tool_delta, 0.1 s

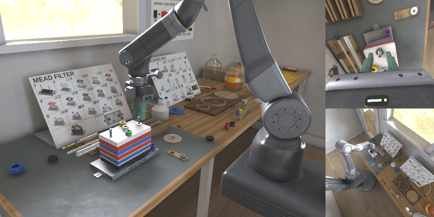R -79 362 868, 0 100 0, 66 0 -75, 33. Base. Camera 522, 1 36 93, 100 -3 0

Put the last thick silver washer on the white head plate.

R503505462 B500500500
